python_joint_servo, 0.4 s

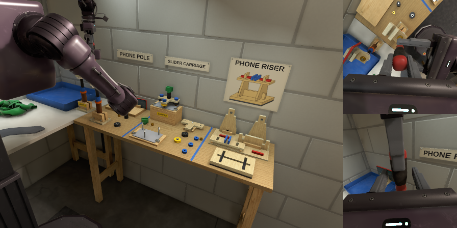R joints 35 19 -64 112 17 -39 31, 542 138 441, 80 60 -7, 60 -80 0, 53. L joints 136 17 -131 82 -73 46 94, 544 139 474, 0 0 -100, -80 -60 0, 28. Torso joints 874. Base. Camera -313 -772 649, 81 38 -44, 44 -90 5
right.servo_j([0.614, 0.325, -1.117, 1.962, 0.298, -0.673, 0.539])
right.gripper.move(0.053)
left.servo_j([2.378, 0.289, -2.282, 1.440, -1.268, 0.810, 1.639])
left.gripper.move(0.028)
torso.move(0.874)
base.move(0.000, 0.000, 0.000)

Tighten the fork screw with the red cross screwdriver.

right.servo_j([0.597, 0.351, -1.121, 2.003, 0.313, -0.681, 0.527])
right.gripper.move(0.054)
left.servo_j([2.379, 0.289, -2.282, 1.440, -1.269, 0.810, 1.639])
left.gripper.move(0.000)
